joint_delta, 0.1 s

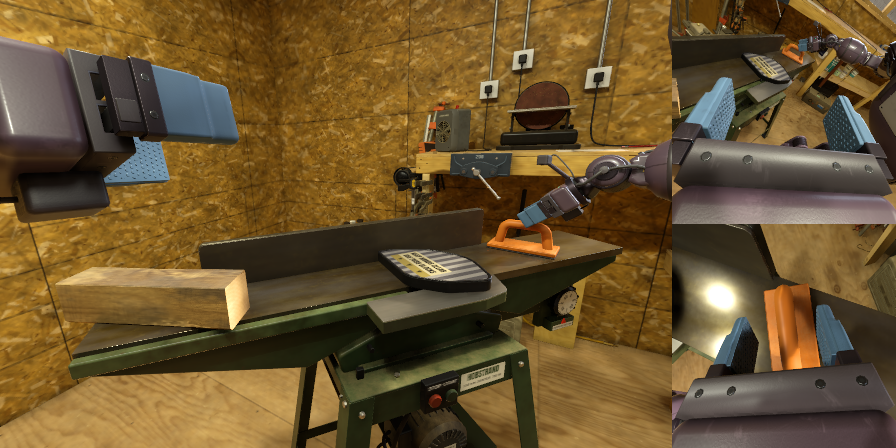R joints -44 43 45 117 -96 32 -20, 302 -660 90, 77 -13 -62, -17 -99 0, 62. L joints 46 51 -17 123 -60 50 -29, 536 81 294, -6 -100 -8, -96 3 29, 94. Torso joints 170. Camera 303 223 290, 52 -81 -26, -85 -53 -4

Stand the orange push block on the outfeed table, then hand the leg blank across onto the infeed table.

R520499476483486491494500
